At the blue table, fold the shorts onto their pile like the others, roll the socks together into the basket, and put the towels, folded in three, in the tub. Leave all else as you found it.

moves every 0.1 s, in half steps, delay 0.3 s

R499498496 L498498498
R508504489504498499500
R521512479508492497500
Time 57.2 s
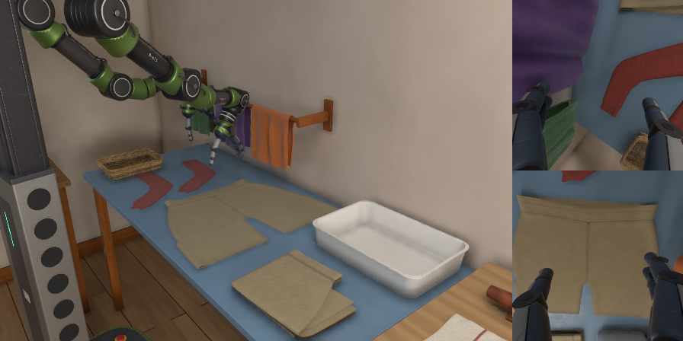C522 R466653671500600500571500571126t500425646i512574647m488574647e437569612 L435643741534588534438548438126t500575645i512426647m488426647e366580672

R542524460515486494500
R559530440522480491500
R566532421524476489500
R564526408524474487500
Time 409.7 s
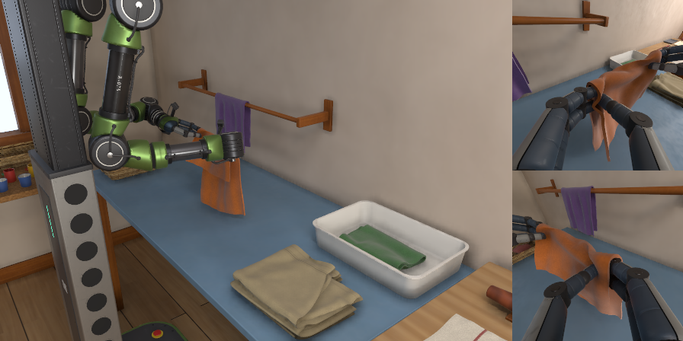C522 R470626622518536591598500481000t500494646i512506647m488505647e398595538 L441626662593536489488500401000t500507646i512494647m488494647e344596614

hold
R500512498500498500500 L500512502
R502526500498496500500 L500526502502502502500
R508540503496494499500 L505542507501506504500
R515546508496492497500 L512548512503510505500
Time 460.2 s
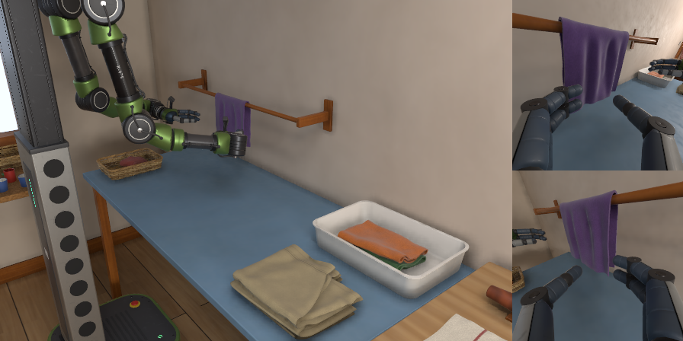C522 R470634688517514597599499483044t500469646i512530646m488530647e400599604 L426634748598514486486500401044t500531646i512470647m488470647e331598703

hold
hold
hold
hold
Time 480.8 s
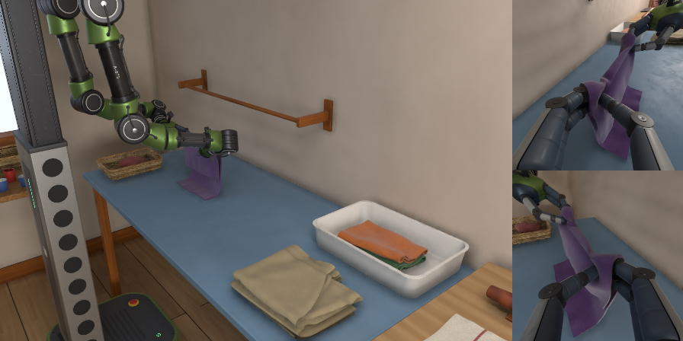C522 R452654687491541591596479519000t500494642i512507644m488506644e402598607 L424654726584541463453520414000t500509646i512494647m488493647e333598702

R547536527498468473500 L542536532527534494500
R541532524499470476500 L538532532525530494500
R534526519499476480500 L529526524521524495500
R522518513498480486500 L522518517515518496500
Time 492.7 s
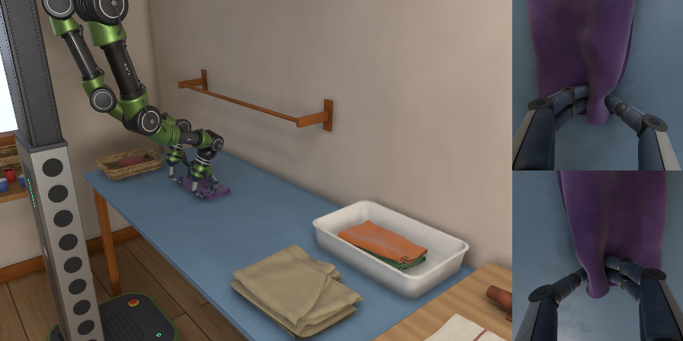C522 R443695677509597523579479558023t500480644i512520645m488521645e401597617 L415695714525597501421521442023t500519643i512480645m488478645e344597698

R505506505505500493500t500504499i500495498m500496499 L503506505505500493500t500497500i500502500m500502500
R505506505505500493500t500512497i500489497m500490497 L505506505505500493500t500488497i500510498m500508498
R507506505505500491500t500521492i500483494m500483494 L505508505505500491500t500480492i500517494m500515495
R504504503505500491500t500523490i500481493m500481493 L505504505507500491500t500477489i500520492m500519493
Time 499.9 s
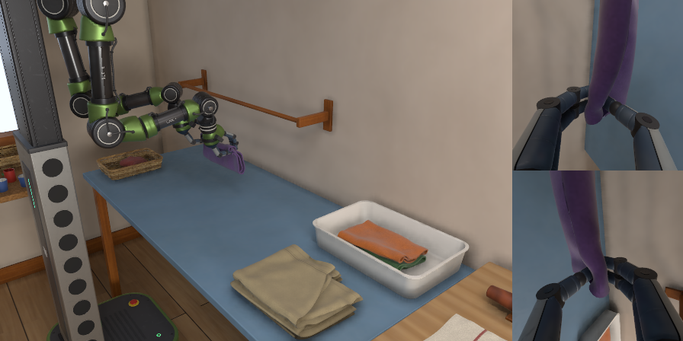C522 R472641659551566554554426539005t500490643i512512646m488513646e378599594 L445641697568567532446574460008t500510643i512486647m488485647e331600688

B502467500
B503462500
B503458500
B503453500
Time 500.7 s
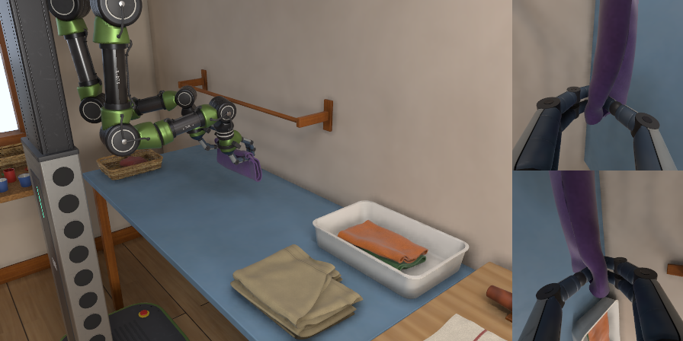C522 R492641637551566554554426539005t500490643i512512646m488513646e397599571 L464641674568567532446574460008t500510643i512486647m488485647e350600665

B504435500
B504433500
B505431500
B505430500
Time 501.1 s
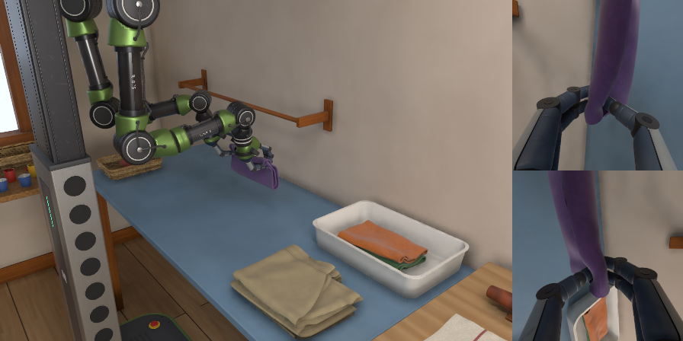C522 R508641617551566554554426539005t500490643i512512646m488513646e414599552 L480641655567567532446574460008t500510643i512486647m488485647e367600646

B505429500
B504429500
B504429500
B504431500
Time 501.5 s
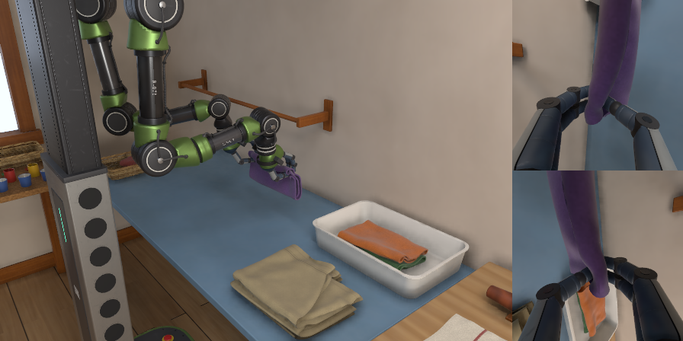C522 R527641595551566555554426539005t500490643i512512646m488513646e433599530 L499641632567567532446574460008t500510643i512486647m488485647e385600623

B505432500
B505434500
B504437500
B504440500
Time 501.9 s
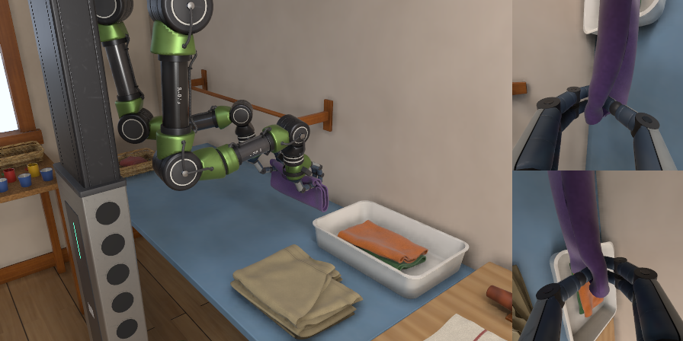C522 R546641572551566555554426539005t500490643i512512646m488513646e451599507 L518641610567567532446574461008t500510643i512486647m488485647e404600601

B504443500
B503446500
B503451500
B503455500
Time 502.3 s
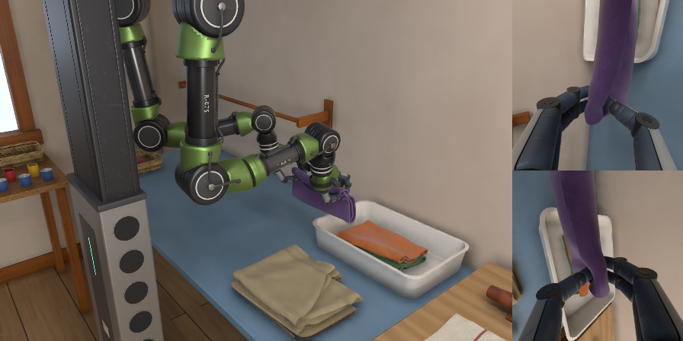C522 R562641553551566555554426539005t500490643i512512646m488513646e468599488 L534641590567567532445574461008t500510643i512486647m488485647e420600582

B503460500
B502465500
B502471500
B501477500
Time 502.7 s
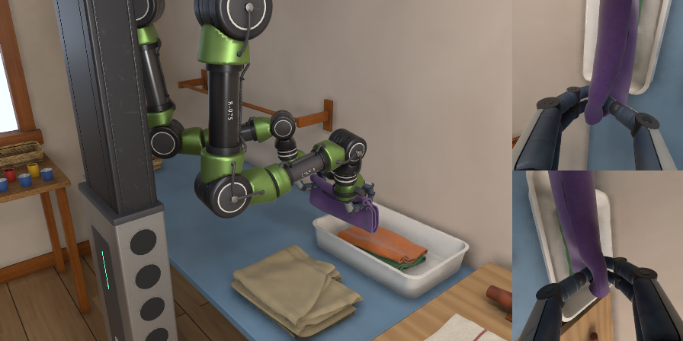C522 R574641538551566555554426539005t500490643i512512646m488513646e480599473 L547641576567567532445574461008t500510643i512486647m488485647e432600567

B501483500
B501489500
R496498501
hold
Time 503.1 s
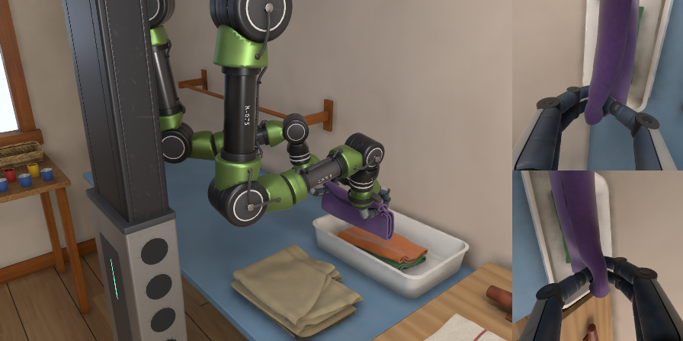C522 R581641530551566555554426539005t500490643i512512646m488513646e486599465 L553642568567567532445574461008t500510643i512486647m488485647e439600559

hold
hold
hold
hold
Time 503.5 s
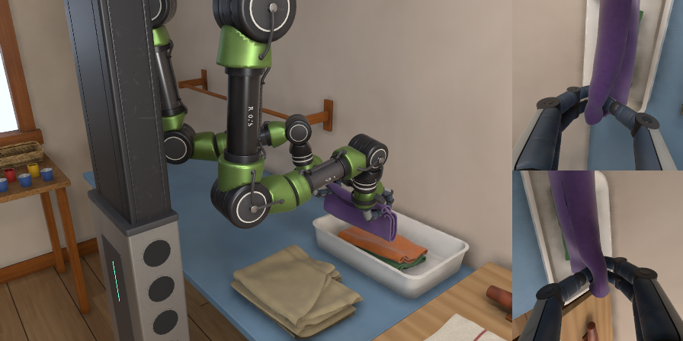C522 R582641530551566555554426539005t500490643i512512646m488513646e487599464 L554641567567567532446574460008t500510643i512486647m488485647e440600558

hold
hold
hold
hold
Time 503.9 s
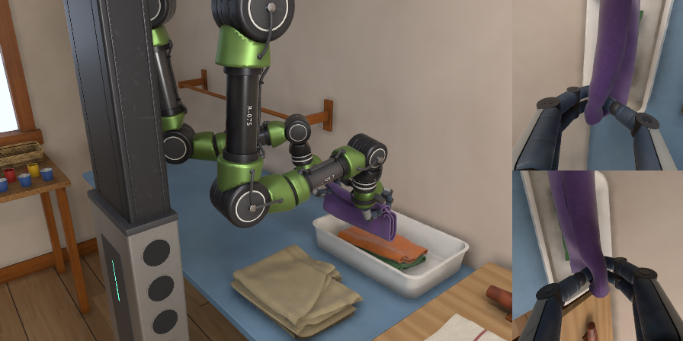C522 R582641529551566555554426539005t500490643i512512646m488513646e487599465 L554641567567567532446574461008t500510643i512486647m488485647e440600558

R514500512 L514500512
R533502523 L533502523500500500500
R561504539498500502500 L561504539500500502500
R578506550497500504500 L578504550498500502500
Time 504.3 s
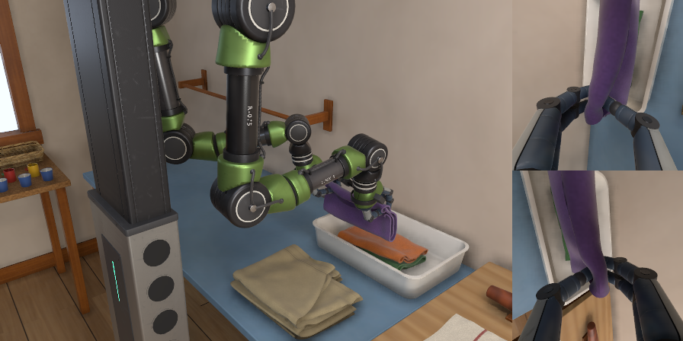C522 R582641530551566555554426539005t500490643i512512646m488513646e488599465 L554642568567567532446574460008t500510643i512486647m488485647e440599558

R589506557497500504500t500509496i500489495m500489495 L589504557497500504500t500490496i500512495m500512496
R590506560t500512495i500487495m500487495 L590504560t500487494i500515494m500514495
R589504557498500502500t500515493i500485493m500485493 L588504559t500484492i500517492m500516493
R585502557498500502500t500517491i500482492m500483492 L587504557498500502500t500482490i500519491m500518492
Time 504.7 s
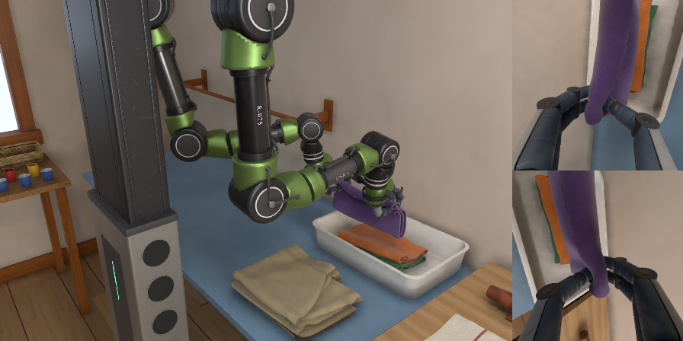C522 R594643538550568554555427540005t500490643i512512646m488513646e501600472 L567643575567568531445573460008t500510643i512486647m488485646e453597560

R579502552t500520489i500480490m500481491 L581502554t500479489i500521490m500520491
R574502549498500502500t500522487i500478489m500479490 L574502549498500502500t500477487i500523489m500522490
R561502539 L559502541500500502500
R544500531500500502500t500521488 L544500531
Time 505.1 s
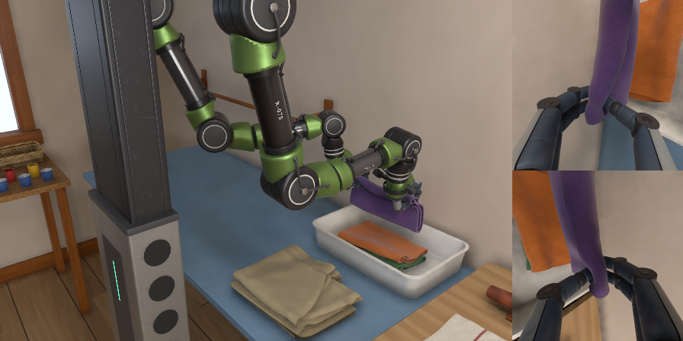C522 R610644548549569553556428541004t500491642i512512646m488512646e517597482 L582644585566569530444572459006t500510643i512487646m488486646e470591564

R524500518 L524498518
Rt500517492i500483493m500484493
Rt500511495i500488495m500488495 Lt500482491i500518492m500517492
Rt500507498i500491497m500491497 L496496499t500488495i500513495m500512495
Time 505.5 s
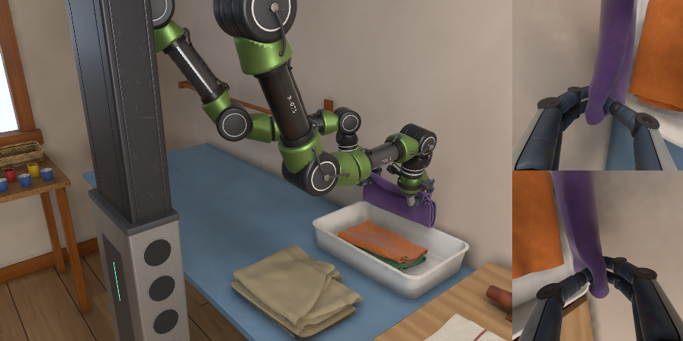C522 R619645554548570553557429541003t500491642i512512646m488512646e527593488 L592645592565570530443571459006t500510643i512487646m488487646e480586567

Rt500508497i500490496 Lt500492497i500510496m500509496
Lt500491497
L498500502
R498508500e504508503 L498510500m500510496e504508503
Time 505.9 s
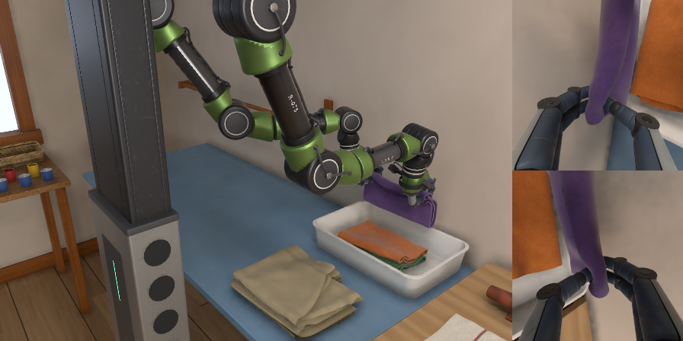C522 R619645554548570553557429541005t500490643i512512647m488513646e527593488 L592644591565570530443571459007t500510643i512487647m488486646e480585567

R496524499e504526503 L496524499e504524501
R496542499e504542503 L496544499e504540501
R496554499e504550503 L496554499e504548503
R498556500e504550503 L498558500e506548503
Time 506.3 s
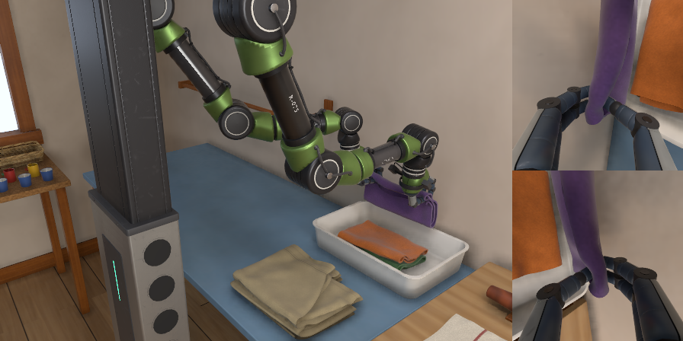C522 R619646554548570553557429541005t500490643i512512647m488513646e528594488 L592646592565570530443571459008t500511643i512486647m488486646e481587567

R498550500e504550503 L498550500e504548503
R498534500e504544503 L498534500e504544501
hold
hold
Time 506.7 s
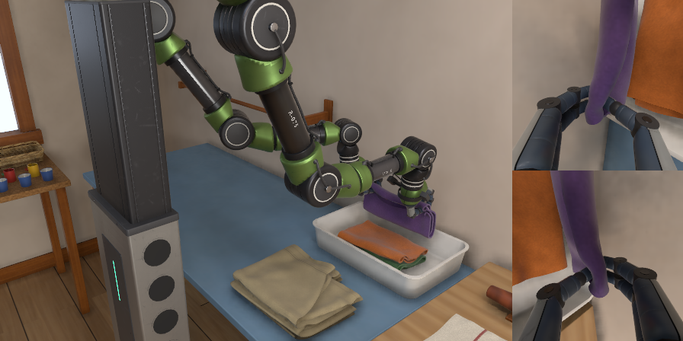C522 R619656554548570553557429541005t500490643i512512647m488513646e528603488 L592656592565570530443571459008t500511643i512486647m488486646e481595567

hold
hold
hold
hold
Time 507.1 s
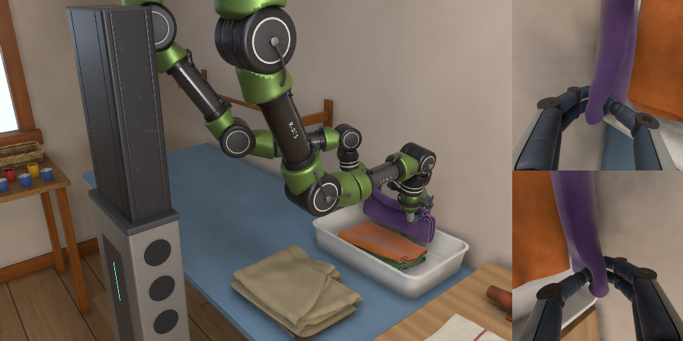C522 R619658554548570553557429541005t500490643i512512647m488513646e528606488 L592658591565570530443571459008t500511643i512486647m488485646e481599567

hold
R496508499498500502500 L494508501498500502500
R492520497495500503500 L490518499495498503500
R487532494493500505500 L486532496495498507500
R483536491493500509500 L483538493493500509500
R478536487490500511500 L476536486492500511500
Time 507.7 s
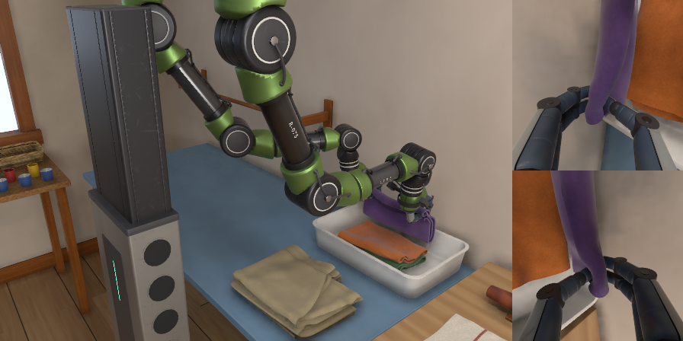C522 R619659554548570552558430542005t500490643i512512647m488513646e528606488 L592659592564571530442570458008t500511643i512486647m488486646e481599567

R470532482490500513500 L470532482490500513500
R465528477490500513500 L463528476490500513500
R460528472490500515500 L461526474490500513500
R463528474490500515500 L461528474490500515500
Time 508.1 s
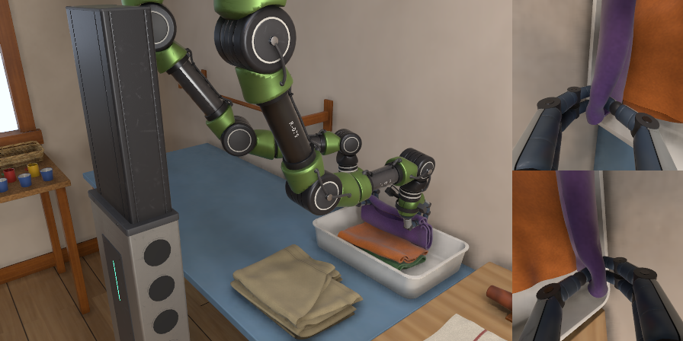C522 R617665552544575549561435545005t500490643i512512647m488512646e528606489 L589665590560575527439565455008t500511644i512487647m488486646e482598568

R465530475488500516500 L465530477488500516500
R467532477488500516500 L469532477488500516500
R471534480488500516500 L471534480488500516500
R472534482488500516500 L472534482488500516500
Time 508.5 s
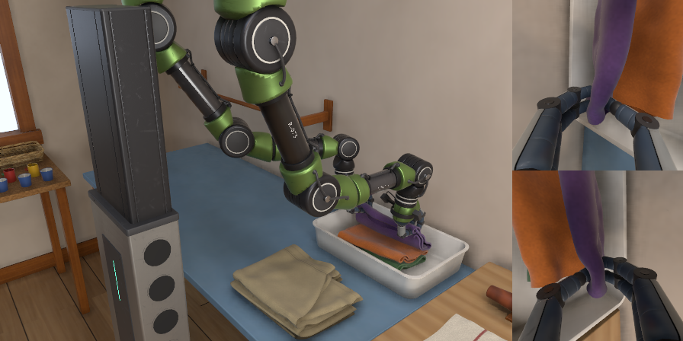C522 R610671548537581544566443549005t500490643i512512646m488512646e527607488 L583671585554581522434557451008t500511644i512487647m488486646e481599567

R476530484490500515500 L474532484488500514500
R480524487490500511500t500510496 L479524489490500511500
R485518490493500509500 L485518492493500509500
R491510495 L489510494
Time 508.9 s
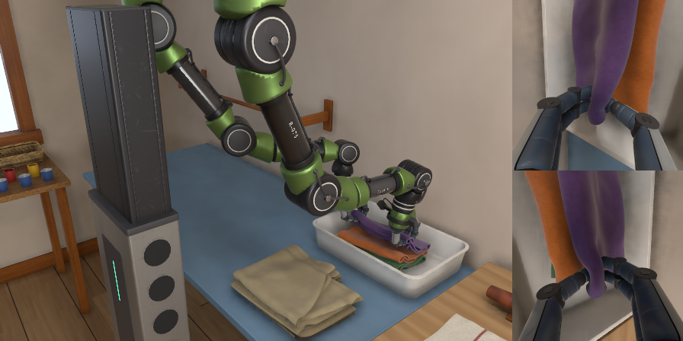C522 R605677544529588538571454552005t500489644i512511646m488512646e528606489 L578677582545588516429546448008t500512644i512487646m488486646e483598568

hold
Lt500489495
hold
hold
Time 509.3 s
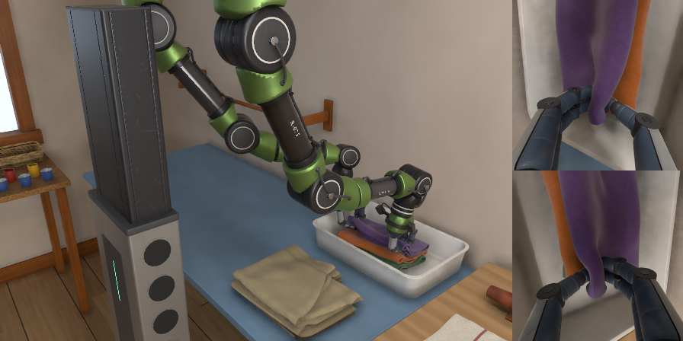C522 R603680543524591535574459554005t500489644i512511646m488512646e529605489 L576680580541590512427541446008t500512645i512487646m488487646e484596568

R496506497497500506500 L496506499497500506500
R496512497493500509500 L496512499493500509500m500509497
R496512497492500511500t500506497i500494497m500494497 L496510499490500511500t500493497i500507498m500506498
R496508497492500511500t500499500i500501500m500500499 L494506501492500511500t500501500i500499500m500500499
R494502497492500511500t500491501i500508500m500507500 L494502499492500511500t500507501i500494501m500495501
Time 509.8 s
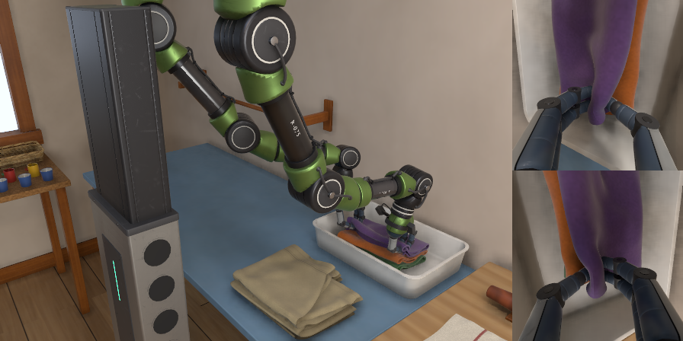C522 R603682542522592533575462555005t500489644i512511646m488512646e531605490 L575681580539592511425538445008t500512645i512488646m488487646e487595569

R493498495490500511500t500493502i500506501m500506501 L492500497492500511500
R491496495490500511500t500488501i500511501m500511501 L490496497492500511500t500510500i500490500m500491501
R492496497493500509500t500494501i500506501m500505501 L490496497492500511500t500505500i500495500m500495501
R492498497495500507500t500493500i500507500m500507500 L490496497t500506500i500494500m500493500
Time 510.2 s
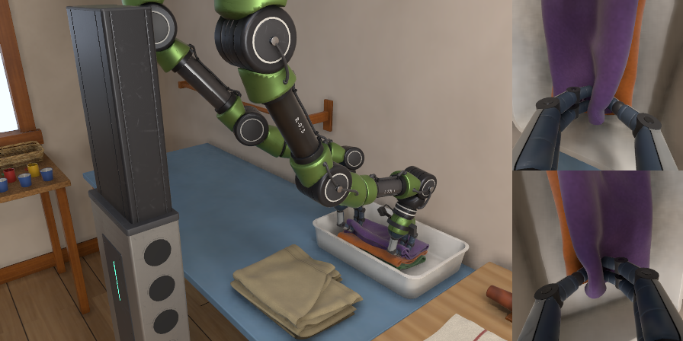C522 R602683542516594529577470557016t500483645i512516646m488516646e535602493 L575683580533594506423530443017t500518645i512484647m488483646e492590571

R492498497497500506500t500497500i500503500m500503500 L493496495495500505500m500496500
R492496497497500504500t500495500i500505500m500506500 L489496494t500505500i500494500m500494500
R491496495i500503500m500503500 L491494495i500496500m500497500
R491496495t500494500i500506500m500506500 L489496494t500505500i500494500m500495500
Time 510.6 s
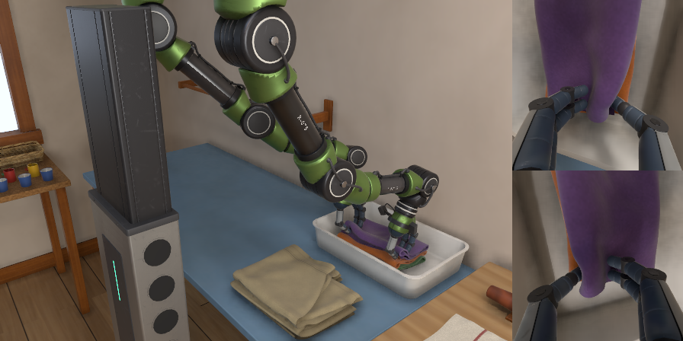C522 R602683541511596525578476558031t500475646i512523647m488523647e537601494 L574683579528596503422524442031t500525646i512477647m488477647e496587572

R491496495t500497500i500503500m500503500 L491496495i500497500
R492496497t500494500i500506500m500506500 L489496494t500506500i500494500m500494500
R490496497t500497500i500503500m500503500 L491496495t500503500i500497500m500496500
R490496497t500494500i500506500m500506500 L491496495t500506500i500494500m500494500
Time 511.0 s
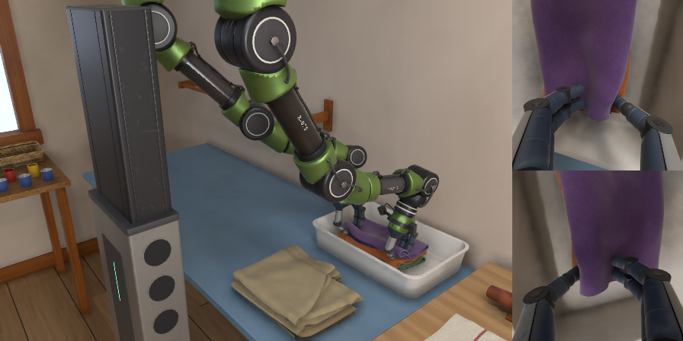C522 R600682540510596524578477558041t500470646i512528647m488529647e536601494 L573682578527596502422523442041t500530646i512471647m488472647e494588571

R491496495t500497500i500503500m500503500 L490496497t500503500i500496500m500496500
Rt500496500i500505500m500505500 L490496497t500504500i500495500m500496500
R494498497t500497500 Li500497500
Lt500502500m500498500
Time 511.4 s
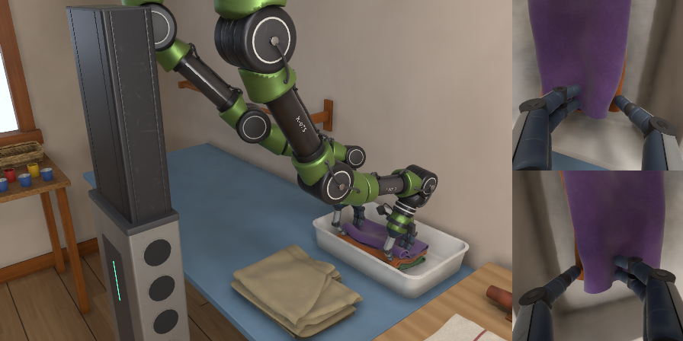C522 R599682540510596524578477558051t500465646i512533647m488533647e535602493 L572682577527596502422523442052t500535646i512466647m488466647e492590571

R496498499
hold
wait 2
R494482499505500495500 L494484497503500494500
R492468497508500489500 L493468495508500489500
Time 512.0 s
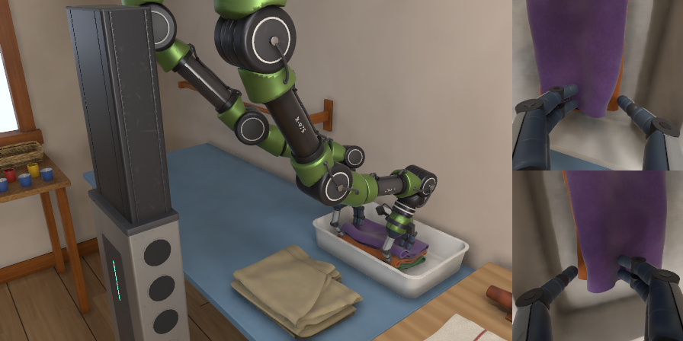C522 R599682539510596524578477558057t500462646i512536647m488536647e535602493 L571682577527596502422523442056t500537645i512464647m488464647e491591570

R490448497513500482500 L491448495513500482500
R491436495518500476500 L491436495518500476500
R490432497520500473500 L491432495520500473500
R491434495520500471500 L491434495522500473500
R490438497520500471500 L491436495520500471500
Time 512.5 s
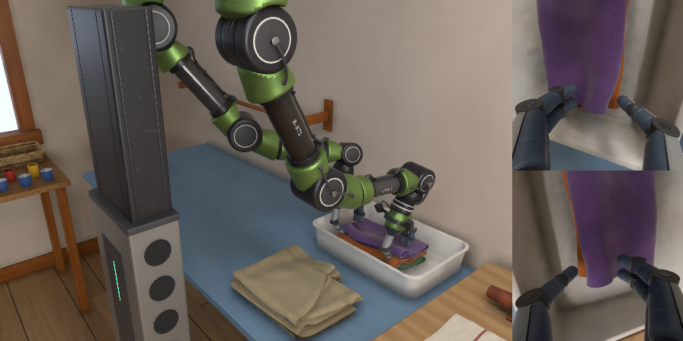C522 R598676539517594529577469556057t500462646i512536647m488537647e527607488 L571676577533594507424531444056t500537645i512464647m488464647e480599567

R491440495520500471500 L491438495520500471500
R489442494520500473500 L489442494520500471500
R487444492520500473500 L487446492522500473500
R485450492520500473500 L485450492520500473500
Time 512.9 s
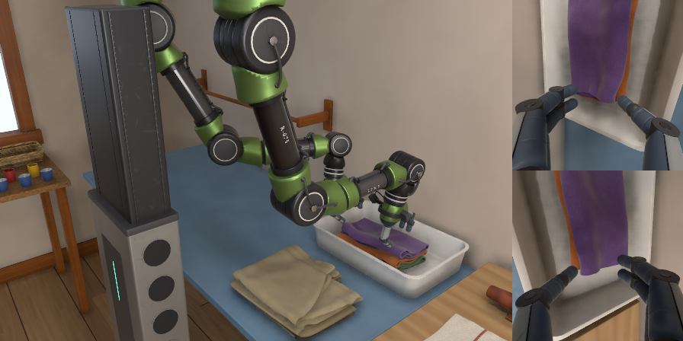C522 R597665538532586540569450551057t500462646i512536647m488537647e515611481 L570665576548586518430550449056t500537645i512464647m488464647e468606563

R487456492520500475500 L487456492518500476500
R489466494515500480500 L489466494513500480500
R493474495510500485500 L493476495510500485500
R494486497505500491500
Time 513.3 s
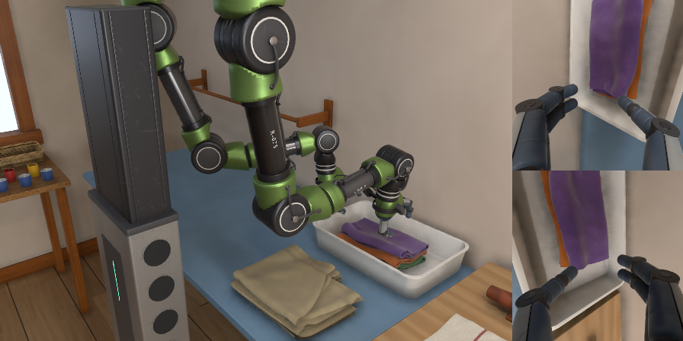C522 R596655537545574550560433544057t500462646i512536647m488537647e505613475 L568655575562574528440567456056t500537645i512464647m488464647e457610560

L496494499
L498498500502500498500
hold
hold
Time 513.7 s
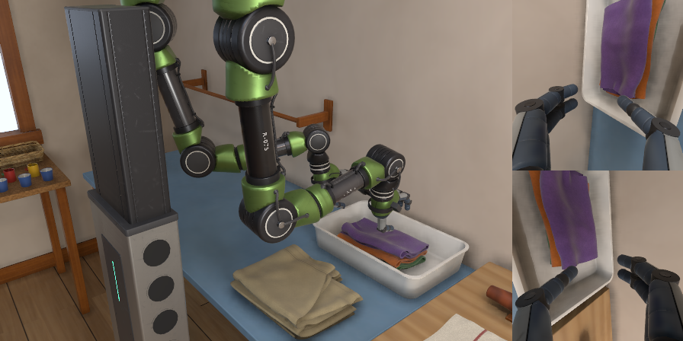C522 R595651537551567554554426540057t500462646i512536647m488537647e501614472 L567651574567567532445574460056t500537645i512464647m488464647e454611560

R491492495502500498500t500496500i500504500m500504500 L488492496500500498500t500504500i500496500m500496500
R481486489t500488500i500513500m500512500 L479486493503500496500t500513500i500488500m500488500
R470476484505500495500t500480500i500521500m500520500 L465476489503500494500t500520500i500480500m500480500
R460470480505500493500t500475500i500525500m500525500 L455472487505500493500t500525500i500475500m500475500
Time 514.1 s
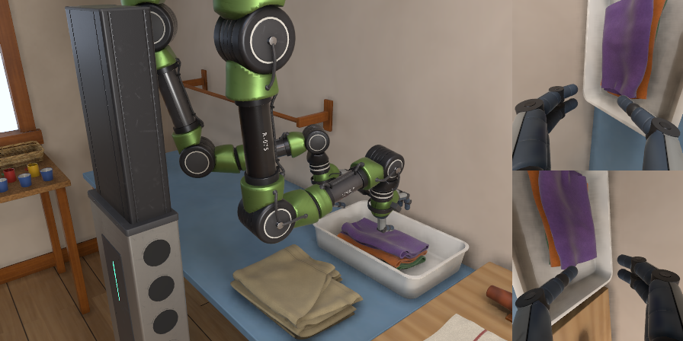C522 R595651537552566554554426540057t500462646i512536647m488537647e500614472 L567651574568566532446574461057t500537645i512464647m488464647e453611560

R457466476505500491500t500473499i500523500m500523500 L450466485505500491500t500526500i500472500m500472500
R457466476505500491500i500514500 L448466484507500491500t500517500i500480499m500480499
R457466476507500493500t500489499i500512499m500512499 L450466485507500491500t500511499
R457468476507500493500i500506499 L452468485505498493500
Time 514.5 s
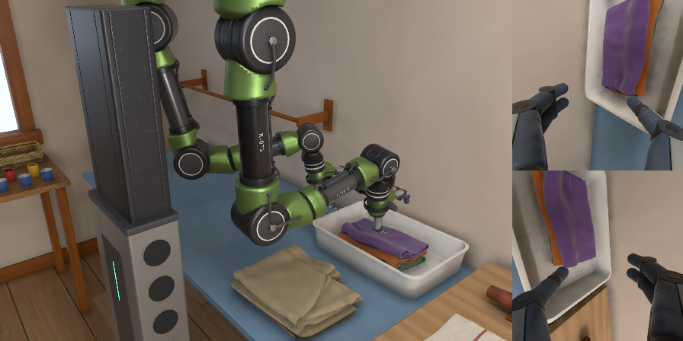C522 R590647534553563556551423538101t500440646i512559648m488559648e493614468 L562647573570564533448577462101t500560646i512442648m488442647e446613559

R457468476507500493500 L451468487505498493500
R459468476505500491500 L452466485505500493500t500501500
R461468476505500491500 L454468485505500493500
R463470478505500493500 L458472486505500493500
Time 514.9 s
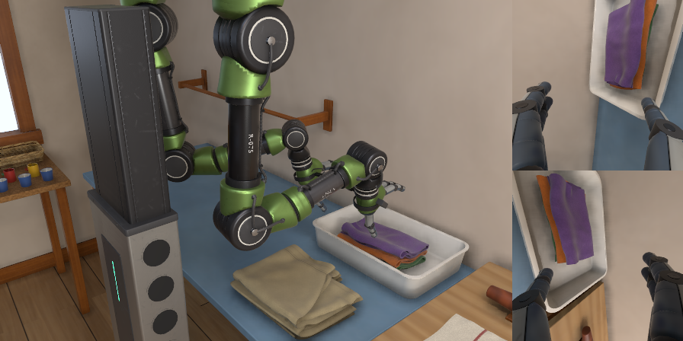C522 R583642530556559558548419535126t500425645i512573647m488574647e484613463 L554642570573559536452581465126t500575645i512426647m488426647e436614558

R468476481505500495500 L465478489505500493500
R478482487 L475482492
R487490492 L484490496
R494494497500500498500 L492494499
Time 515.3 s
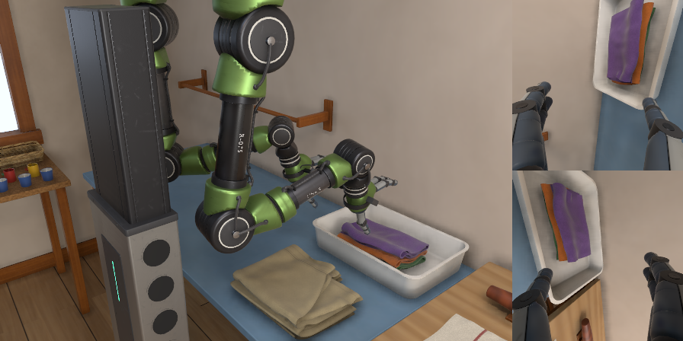C522 R577636526559554560544416532126t500425645i512574646m488574646e476611459 L546636568575554538456584467126t500575645i512426647m488426647e428614559

hold
hold
hold
hold
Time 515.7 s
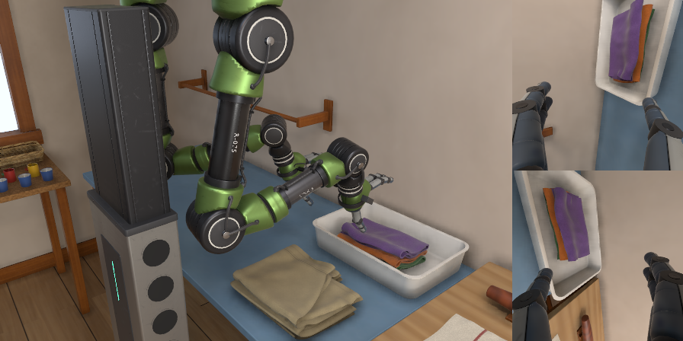C522 R575635524560553560543415532126t500425645i512574646m488574646e474610458 L544635567576553538457585468126t500575645i512426647m488426647e426614559

hold
hold
hold
hold
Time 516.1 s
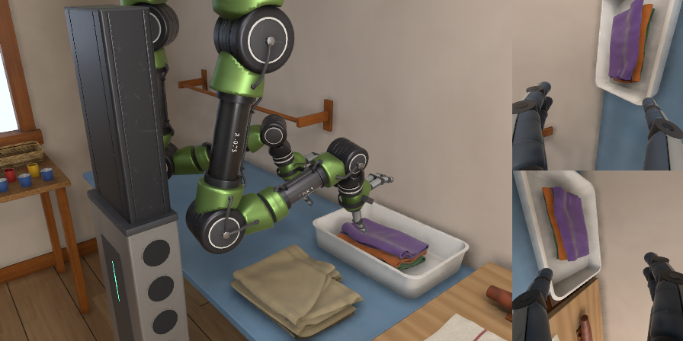C522 R575635524560553560543415532126t500425645i512574646m488574646e474610458 L544635567576553538457585468126t500575645i512426647m488426647e426614559

hold
hold
hold
hold
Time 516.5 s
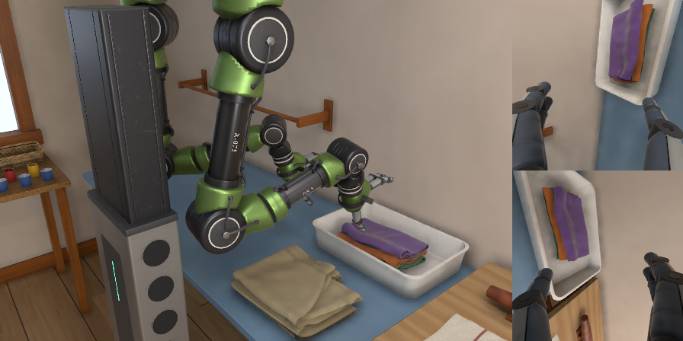C522 R575635524560553560543415532126t500425645i512574646m488574646e474610458 L544635567576553538457585468126t500575645i512426647m488426647e426614559

done
